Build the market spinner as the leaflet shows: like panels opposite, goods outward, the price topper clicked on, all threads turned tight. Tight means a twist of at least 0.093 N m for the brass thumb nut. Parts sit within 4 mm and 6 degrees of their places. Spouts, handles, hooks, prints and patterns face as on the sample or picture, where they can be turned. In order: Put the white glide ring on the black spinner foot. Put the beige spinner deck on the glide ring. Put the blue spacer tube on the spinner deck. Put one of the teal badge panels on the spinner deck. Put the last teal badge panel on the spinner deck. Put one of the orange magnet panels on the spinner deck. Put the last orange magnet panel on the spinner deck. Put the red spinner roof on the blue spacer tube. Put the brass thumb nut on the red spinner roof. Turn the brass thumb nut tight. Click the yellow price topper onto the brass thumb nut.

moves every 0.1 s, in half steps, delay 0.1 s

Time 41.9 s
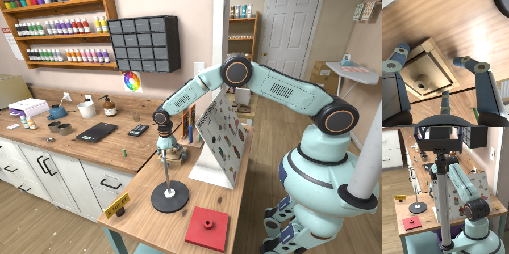C529 R471644427500600500403500475110t500418646i522513647m430540646e544535412

Ri496497500
Ri495497500
Ri495497500
Ri495497500
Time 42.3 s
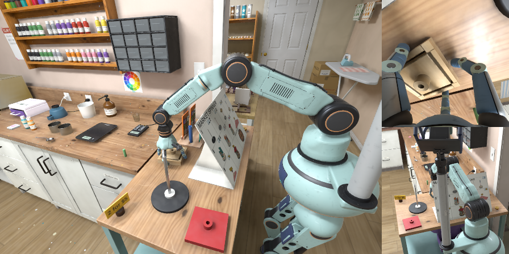C529 R471644427500600500403500475106t500418646i517510647m430540646e544535412

Ri495497500
Ri495497500
Ri495497500
Ri495497499
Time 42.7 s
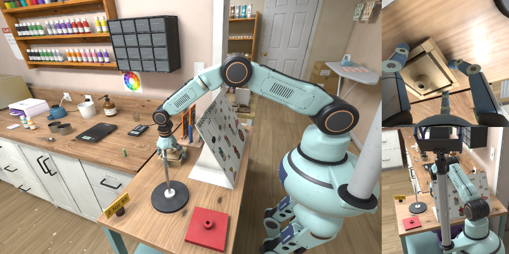C529 R471644427500600500403500475102t500418646i512507647m430541646e544535412

Rt500504501i498499499m502499501
Rt500516502i493496496m509495503
Rt500521502i487493492m517490505
Rt500522502i483490488m522487505
Ri484489488m522485505
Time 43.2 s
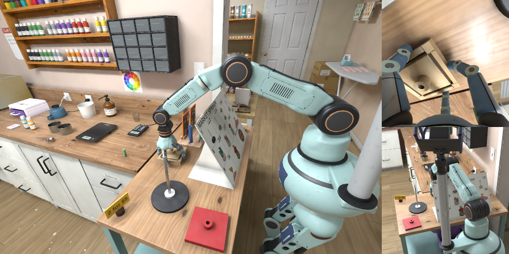C529 R472644427500600500403500475096t500424646i509507647m431541646e544535412

hold
Rt500518503i485489490m520486506
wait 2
R500488500
R501474498
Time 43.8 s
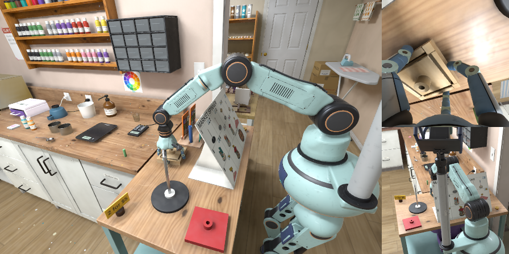C529 R471644427500600500403500475095t500425646i508507646m432542647e544535412

R502450492
R502426483
R501410470500504500500m520487505
R502406459
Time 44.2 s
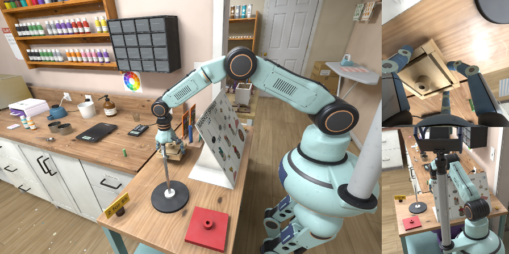C529 R472632424500600500403499475095t500425646i508507646m432542647e547529410

R504408451501506498500
R504410446501506498500i485490490
R503414444501506498500
R504416442501506498500
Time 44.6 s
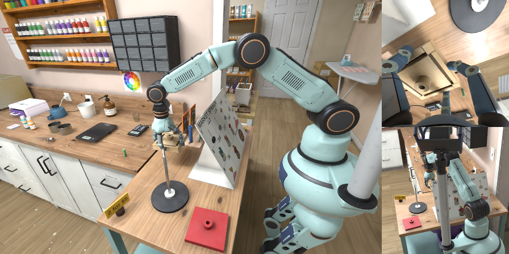C529 R472612413500600500402500480095t500425646i508507646m432542647e552519405

R504416437500506500500
R504418437500508500500
R503420435500508500500i485491490m519487505
R502426432501506498500
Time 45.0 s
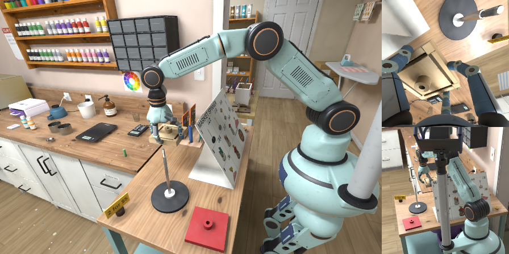C529 R473594400500600500401500485095t500425646i508507646m432542647e557512398

R500430427501508498500
R497440419500508500500
R494458411500510500500
R492476405500510500500
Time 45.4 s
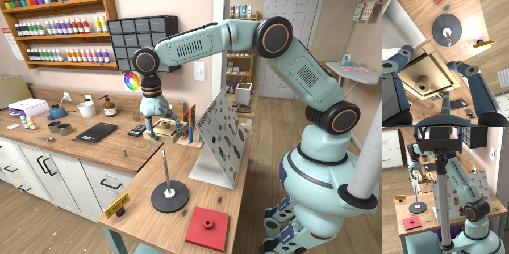C529 R472581383500600500400500491095t500425646i508508646m432542646e559509391

R491496413500508500500t500517503i485491490m520488505
R490508429500506500500
R493512450501506498500
R496508467
